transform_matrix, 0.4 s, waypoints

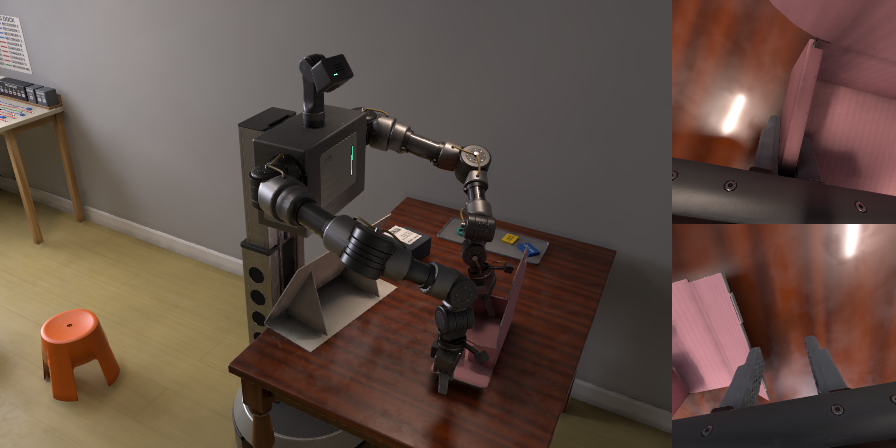R 605 -284 63, 0 0 -100, 5 -100 0, 44. L 607 117 22, 38 3 -92, 8 -100 0, 10. Base. Camera 921 -1431 1184, -42 76 -50, 87 49 1
right matrix: 0.999 0.051 0.003 0.605 0.051 -0.999 0.000 -0.284 0.003 0.000 -1.000 0.063; gripper: 0.044
left matrix: 0.922 0.077 0.379 0.607 0.071 -0.997 0.030 0.117 0.381 -0.001 -0.925 0.022; gripper: 0.010
base: 0.000 0.000 0.000

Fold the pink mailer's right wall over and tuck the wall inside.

right matrix: 0.998 0.054 -0.022 0.604 0.058 -0.951 0.303 -0.257 -0.005 -0.304 -0.953 0.057; gripper: 0.045
left matrix: 0.911 0.079 0.404 0.609 0.072 -0.997 0.033 0.116 0.406 -0.001 -0.914 0.014; gripper: 0.009
base: 0.000 0.000 0.001
